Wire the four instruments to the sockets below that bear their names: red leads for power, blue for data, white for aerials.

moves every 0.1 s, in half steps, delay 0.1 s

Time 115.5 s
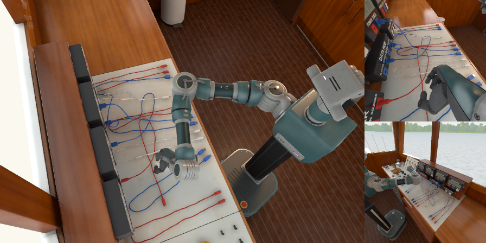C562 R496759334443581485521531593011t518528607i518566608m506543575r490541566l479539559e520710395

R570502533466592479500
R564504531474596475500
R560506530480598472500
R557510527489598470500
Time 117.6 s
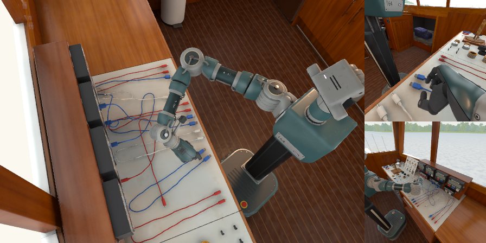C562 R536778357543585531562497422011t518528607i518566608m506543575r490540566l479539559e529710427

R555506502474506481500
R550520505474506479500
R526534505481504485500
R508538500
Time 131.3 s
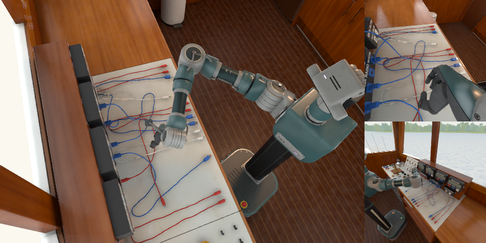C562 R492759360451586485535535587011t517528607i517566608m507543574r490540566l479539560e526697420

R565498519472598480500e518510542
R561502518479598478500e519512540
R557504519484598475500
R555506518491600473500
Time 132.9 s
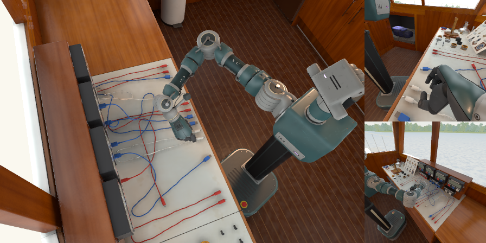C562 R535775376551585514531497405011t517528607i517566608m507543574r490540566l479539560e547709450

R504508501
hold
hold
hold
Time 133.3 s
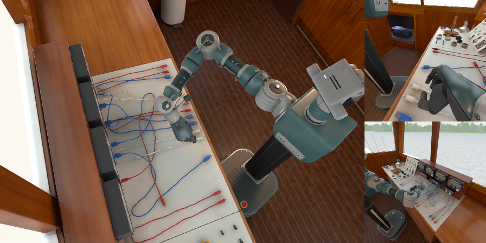C562 R535777376551585514531497405011t517528607i517566608m507543574r490540566l479539560e546709450

R527504492517504506500
R547512487534506513500
R544524491534506513500
R523534498523504508500
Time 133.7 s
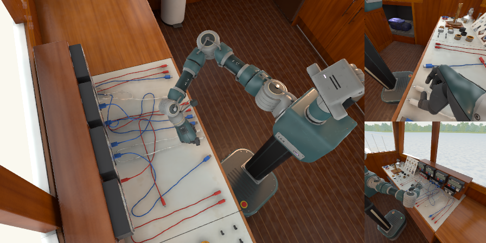C562 R541779375548584525529512405011t517528607i517566608m507543574r490540566l479539560e547709450

R510536502512502503500
R504530501
R502522501
R504518499
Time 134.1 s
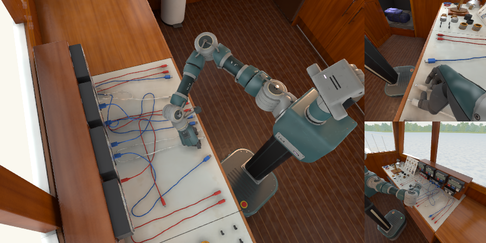C562 R542786376546583531527520406011t517528607i517566608m507543574r490540566l479539560e545710448

R507510489496500499500
R510506478490500498500
R511504474473500493500
R510506476458500487500
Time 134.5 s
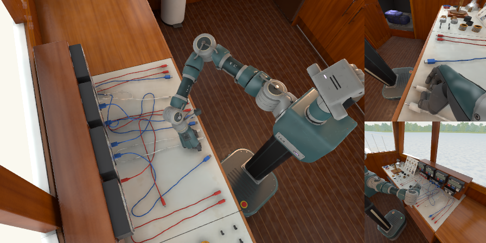C562 R543788373548584527528515405011t517528607i517566608m507543574r490540566l479539560e543710447

R505504487467500491500
R503502495486500497500
hold
hold
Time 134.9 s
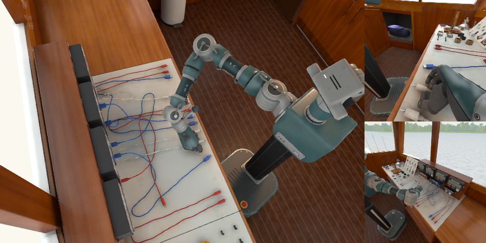C562 R544789370552585512528496404012t518528607i517566608m507543574r490540566l479539560e543710447

Rt500501500
Rt500502500i500497500
Rt500504500i501495500
R506500500t500504500i501495500
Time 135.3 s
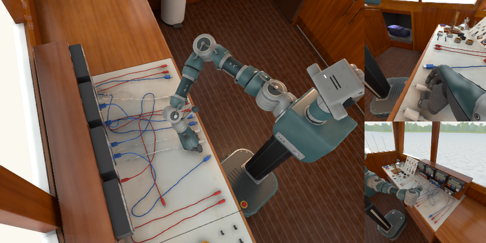C562 R544789370552585512528496404010t518529607i518564608m507543574r490540566l479539560e543711447

Ri501495500
Rt499503500i500495500
R504500501i500495500
Rt500499500i500499500
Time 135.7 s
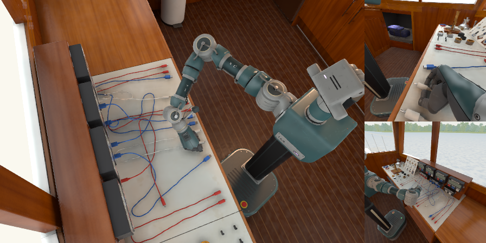C562 R545789370552585512528497404004t518532607i518559608m507543574r490540566l479539560e543711447

R504498501t500504498i501495497m500500498r500500499l500500499
R502494501t501508496i502491495m500500497r500500497l500500497
R502486501m500500497
R502478501t500504498i501495498m500500497r500500497l501500497
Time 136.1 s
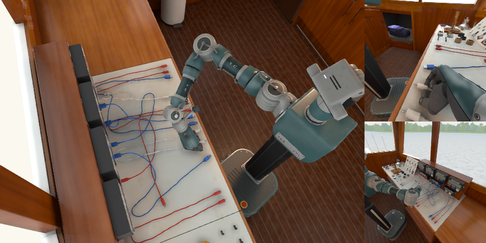C562 R545788370552585512528497404002t518533606i519557607m507543572r490540564l479539558e544710448

R497464505m500500497r500500497l501501497
R486452513499498504500m500500497
R460442533493486521500m500500497r500500497l500500498
R439440552488472540500t501504498i501494497m500500497r500500497l500500498
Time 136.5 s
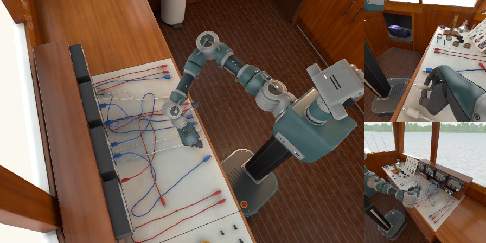C562 R542781372550586512529496404002t518534606i519557608m507543569r490540561l479540555e547710450

R431448561485458556500t501506497i501493496m500500497l500500498
R433460561486448562500t501507497i501492496m500500497r500501498l500501498
R434472557489440565500t500508496i501491495m500500497
R436480558494436564500t501509495m500501498r499501498l500501499
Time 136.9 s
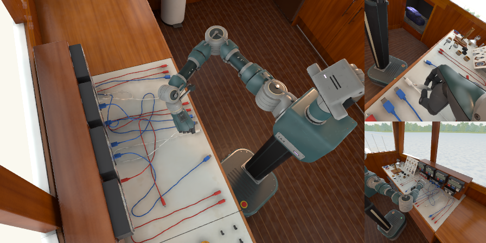C562 R527772384508599511557504418002t518534606i518557608m507544565r490541558l479540552e555709457

R436484556499432562500t501510495i502490494r499501499l500501499e532508519
R436486556501430558500m500501499e528510518
R435490553508426556500r500502499e525508515
R435494553513426553500
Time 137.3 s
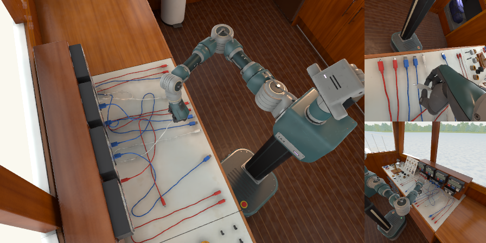C562 R511769396462592502581534452002t518534606i518557608m507545563r490542557l478541551e561710461

R433494553518424550500
R430496554523424547500
R426498553530422543500
R424498553536422538500
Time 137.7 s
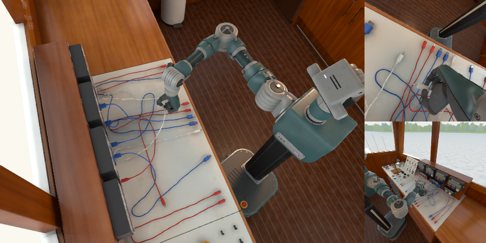C562 R496767407435575485575566503002t518534606i518557608m507545563r490543556l478542551e565710464

R423500550539424533500e500500498
R421500550544426530500e495500497
R418500547549426525500e486496492
R416502544553428520500e478494488
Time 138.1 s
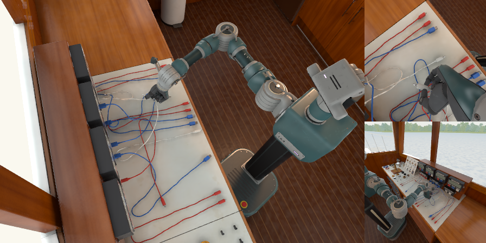C562 R479767417432566468542571557002t518534606i518557608m507545563r490543556l478542551e566709464

R412504543556432516500
R408504542559434513500
R401506539562438508500
R398508534565444504500
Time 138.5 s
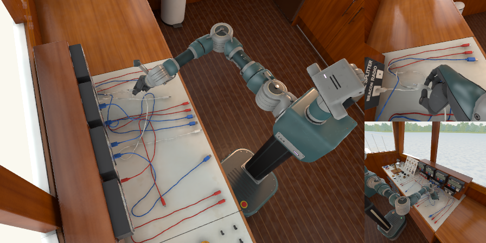C562 R461768426442573464498543590002t518534606i518557608m507545563r490543556l478542551e560708461

R392514528560452501500
R392518520552460499500
R405522508535474499500
R426522499518488501500
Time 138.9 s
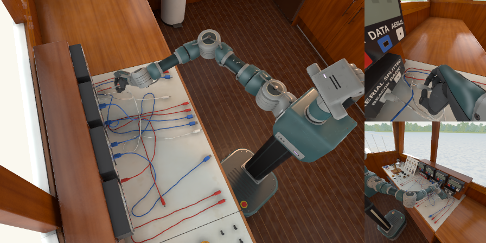C562 R439771433451585479467505594002t518534606i518557608m507545563r490543556l478542551e547709451

R450516495506496502500
R471510492502500501500
R487506495t501508496i502491495
Rt500505498i501494497
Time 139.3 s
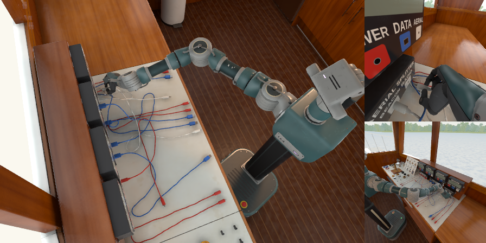C562 R429774432452586482464500593002t518534606i518557608m507545563r490543556l478542551e538711441

R501500498t500503498i501495497
hold
hold
hold
hold
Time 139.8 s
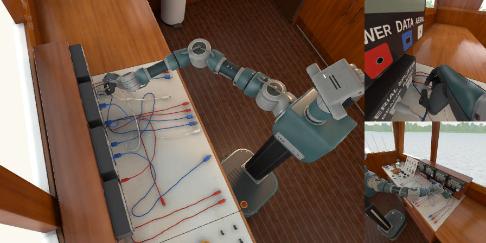C562 R428775432452586482465500594002t518534606i518557608m507545563r490543556l478542551e537711440

R501494496499506504500
R498490491498510508500
R494492490499508506500
R493496494
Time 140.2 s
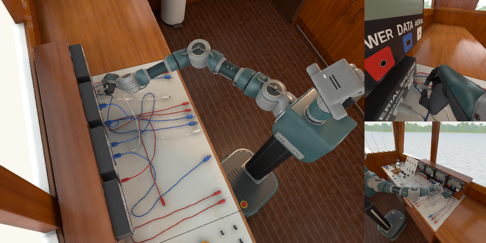C562 R427774431449584483469500595002t518534606i518557608m507545563r490543556l478542551e537711439

R494498499
R495498497
R497496497
R497496495t500504498i501494497
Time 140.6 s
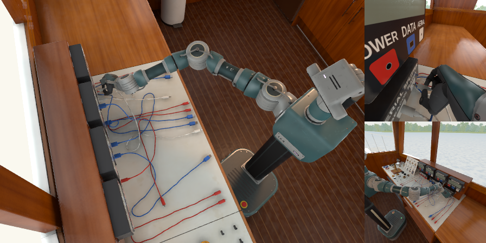C562 R425774431448584484470500595002t517534606i518557608m507545563r490543556l478542551e535712437

R497498495t501505498i501493497
R499500496498500500500t501506497i501492496
Rt502507496i502491495
R499498496t502508496i502490495
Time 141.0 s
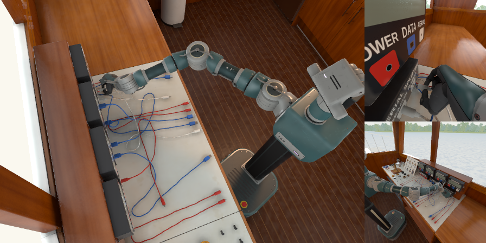C562 R425774431449584483470501595002t516534606i518557608m507545563r490543556l478542551e535712437

Rt502509495i502489494
hold
hold
R505498497
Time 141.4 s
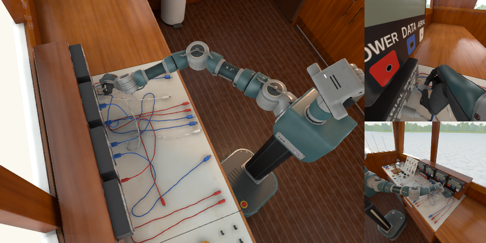C562 R425774431449584483470501595002t516534606i518557608m507545563r490543556l478542551e535712437

R511498499
R514498502
R515496504t502508496i502490495
Rt501504498i501494497
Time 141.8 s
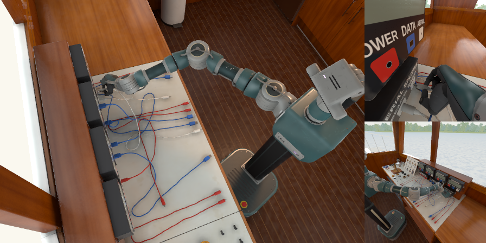C562 R426774430449584483469501595002t517534606i518557608m507545563r490543556l478542551e536712438

R508496502t501503499i501495498
hold
Rt500503498
hold
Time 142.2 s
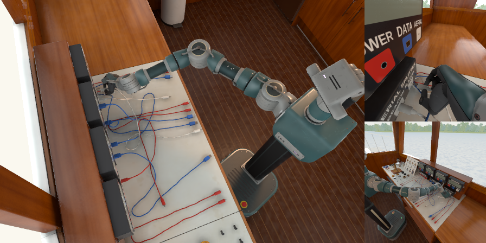C562 R427774431449584483469501595002t518534607i518557608m507545563r490543556l478542551e537711439

hold
R504496499
R504492499
R500492498
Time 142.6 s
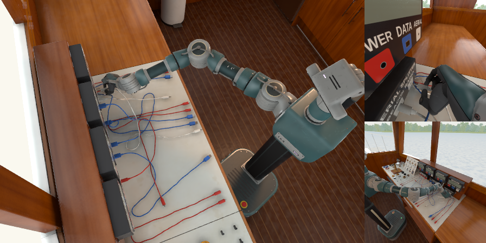C562 R427773431449584483470501595002t517534606i519557608m507545563r490543556l478542551e537711439

R497496497
R493498494
R495498495
R497498497
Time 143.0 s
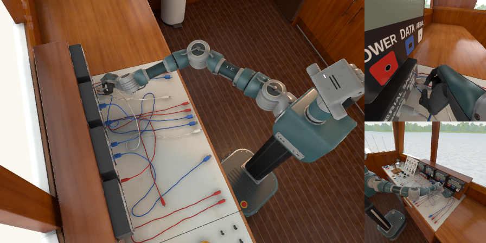C562 R426773431449584483470501595002t517534606i519557608m507545563r490543556l478542551e536712438

R499498498
R500498498
hold
hold
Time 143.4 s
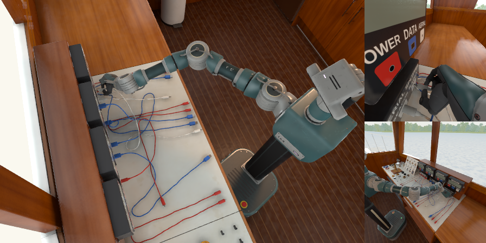C562 R425773430449584483470501595002t517534606i519557608m507545563r490543556l478542551e535712437

R508498502
R514498503
R517496504
R515496504
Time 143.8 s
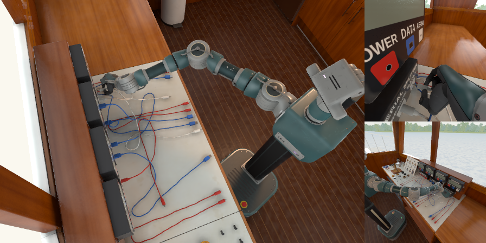C562 R426773431449584483470501595002t517534606i519557608m507545563r490543556l478542551e536712438

R512498503
R508498502
hold
hold
hold
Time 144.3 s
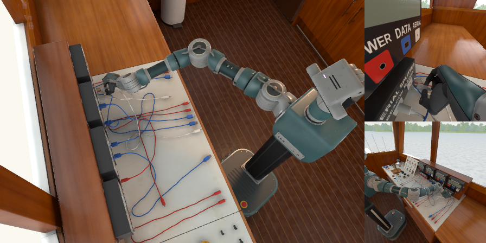C562 R428773431449584483470501595002t517534606i519557608m507545563r490543556l478542551e537711440

R500500500502500499500
R498504500503500497500
R494504499
R494500499
R495498497
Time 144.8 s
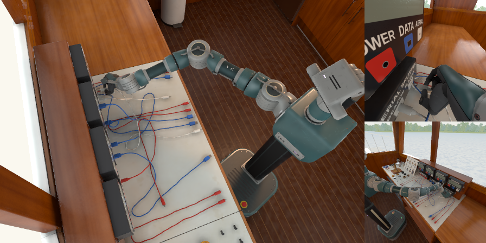C562 R427774431450585484470500595002t517534606i519557608m507545563r490543556l478542551e536712438

R495498495
R497498495
R499498498
R499498498t501504498i501493497
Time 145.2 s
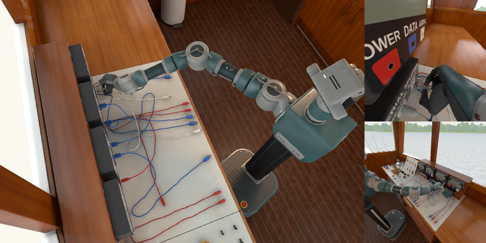C562 R426774431450585484470500595002t517534606i519557608m507545563r490543556l478542551e535712437

R499498498t501506497i501492496
Rt502507497i502491495
Rt502508496i502490494
Rt502509496
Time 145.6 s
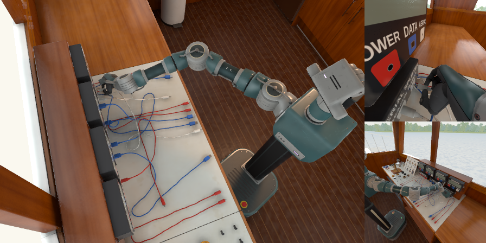C562 R425774431450585484470500595002t516534606i518557608m507545563r490543556l478542551e535712436

Rt502510495i502489494
R501498496
R507498498
R512498501
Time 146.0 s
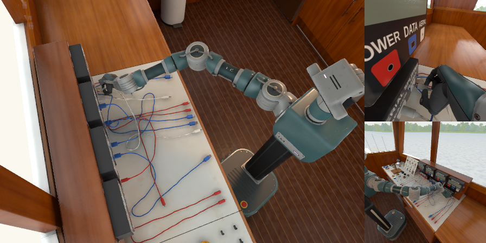C562 R425774431450585484470500595002t516534606i518557608m507545563r490543556l478542551e535712436

R514496503
R515496506t502506497i502492496
R512496503t501503498i501495497
R510498503
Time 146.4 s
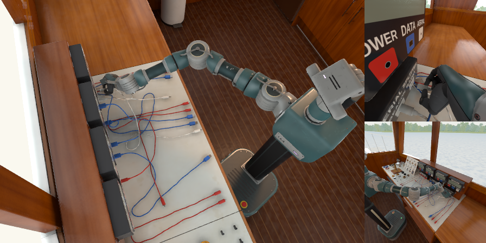C562 R427774431450585484469500595002t517534606i519557608m507545563r490543556l478542551e536712438

R506498500
hold
hold
R502494499
